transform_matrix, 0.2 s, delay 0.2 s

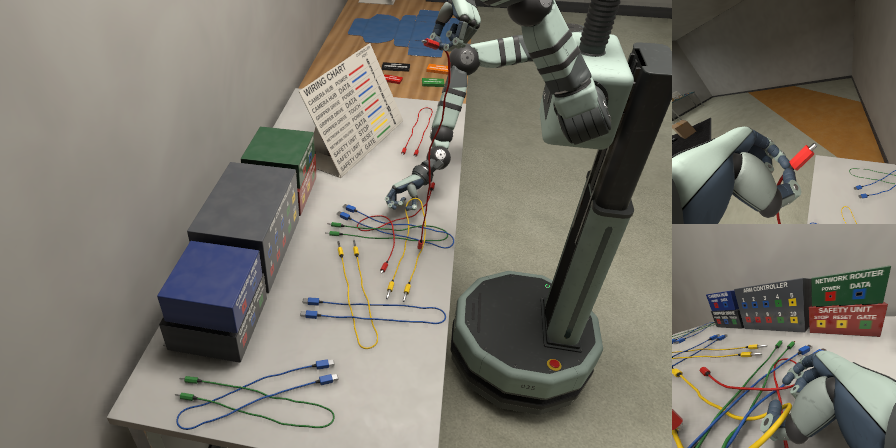R 481 202 839, -6 82 -57, 100 8 0, 14, tips 14 20 91, 14 58 92, 5 37 62, -8 34 56. L 413 477 1440, 39 35 -85, 67 -74 0, 0, tips 14 -30 91, 16 -43 92, 5 -37 53, -8 -36 47. Base. Camera 381 1477 1867, 17 -74 -65, -98 -21 -1
right matrix: -0.044 0.997 -0.061 0.481 0.565 0.075 0.821 0.202 0.824 0.001 -0.567 0.839; gripper: 0.014; thumb: 0.014 0.020 0.091; index: 0.014 0.058 0.092; middle: 0.005 0.037 0.062; ring: -0.008 0.034 0.056
left matrix: 0.631 0.672 0.388 0.413 0.571 -0.741 0.355 0.477 0.526 -0.002 -0.851 1.440; gripper: 0.000; thumb: 0.014 -0.030 0.091; index: 0.016 -0.043 0.092; middle: 0.005 -0.037 0.053; ring: -0.008 -0.036 0.047
base: 0.000 0.000 0.000

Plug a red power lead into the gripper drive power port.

right matrix: -0.044 0.997 -0.062 0.481 0.565 0.075 0.821 0.202 0.824 0.001 -0.567 0.839; thumb: 0.014 0.021 0.091; middle: 0.006 0.036 0.063
left matrix: 0.630 0.672 0.388 0.406 0.571 -0.740 0.355 0.482 0.526 -0.002 -0.851 1.461; thumb: 0.015 -0.035 0.088; index: 0.017 -0.038 0.089; ring: -0.008 -0.036 0.048
